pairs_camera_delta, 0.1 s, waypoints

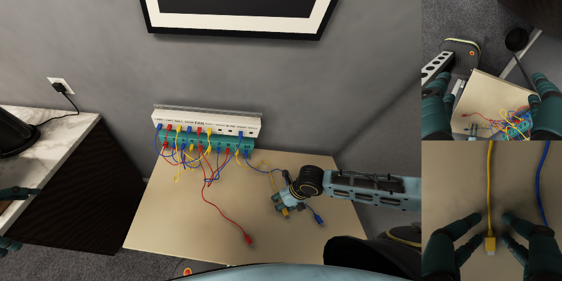R 291 255 633, 0 63 78, 99 -12 10, 28, tips 19 -22 131, 19 22 131, -19 22 131, -19 -22 131. L -475 194 390, 25 54 80, -33 -73 60, 112, tips 19 66 131, 19 -66 131, -19 -66 131, -19 66 131. Base. Camera 1446, 0 -63 -77

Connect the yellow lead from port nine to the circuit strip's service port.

R: position x=-1 y=+1 z=+1 rotation rx=+0.4 ry=-0.2 rz=+0.0 grip=-11 thumb thumb_x=+0 thumb_y=+5 thumb_z=+0 index index_x=+0 index_y=-5 index_z=+0 middle middle_x=+0 middle_y=-5 middle_z=+0 ring ring_x=+0 ring_y=+4 ring_z=+0 | L: position x=-1 y=+0 z=+0 index index_x=+0 index_y=+0 index_z=+0 middle middle_x=+0 middle_y=+0 middle_z=+0 ring ring_x=+0 ring_y=+0 ring_z=+0 | base forward=+0 left=+0 turn_left=+0.0
